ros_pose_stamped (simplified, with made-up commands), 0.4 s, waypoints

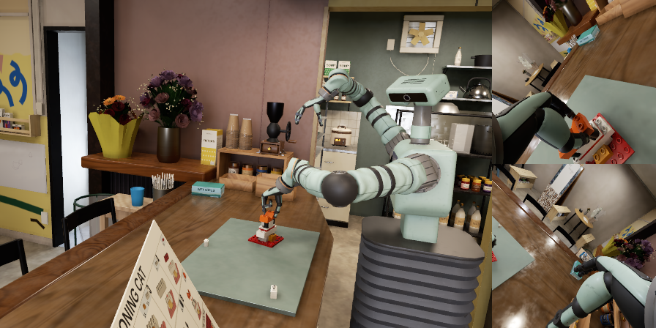R 420 -104 421, 0 0 -100, 100 0 0, 81, tips 13 -10 103, 18 89 104, 3 90 105. L 489 179 108, 0 -1 -100, -97 25 0, 15, tips 13 -20 104, 12 -57 105, 5 -37 53. Base. Camera 216 1400 526, 29 -94 -19, -95 -31 6
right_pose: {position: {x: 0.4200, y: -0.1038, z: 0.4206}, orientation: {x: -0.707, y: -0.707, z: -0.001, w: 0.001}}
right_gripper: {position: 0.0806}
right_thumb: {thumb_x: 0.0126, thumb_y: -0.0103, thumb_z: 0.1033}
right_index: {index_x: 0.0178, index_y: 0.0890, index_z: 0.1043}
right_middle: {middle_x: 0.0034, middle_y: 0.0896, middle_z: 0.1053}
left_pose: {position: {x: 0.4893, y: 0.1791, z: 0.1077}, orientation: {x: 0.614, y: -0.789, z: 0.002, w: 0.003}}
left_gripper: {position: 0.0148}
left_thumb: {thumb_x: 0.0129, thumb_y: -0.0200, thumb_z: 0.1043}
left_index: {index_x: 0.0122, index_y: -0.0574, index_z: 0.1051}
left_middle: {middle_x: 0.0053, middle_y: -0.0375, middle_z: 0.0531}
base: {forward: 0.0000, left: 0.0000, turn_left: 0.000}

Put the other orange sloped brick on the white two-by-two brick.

right_pose: {position: {x: 0.4201, y: -0.1038, z: 0.4206}, orientation: {x: -0.707, y: -0.707, z: -0.001, w: 0.002}}
left_pose: {position: {x: 0.4886, y: 0.1791, z: 0.0980}, orientation: {x: 0.614, y: -0.789, z: 0.002, w: 0.003}}
left_gripper: {position: 0.0000}
left_thumb: {thumb_x: 0.0150, thumb_y: -0.0530, thumb_z: 0.0903}
left_index: {index_x: 0.0191, index_y: -0.0245, index_z: 0.0892}
left_middle: {middle_x: 0.0053, middle_y: -0.0370, middle_z: 0.0533}
base: {forward: -0.0001, left: 0.0000, turn_left: 0.000}
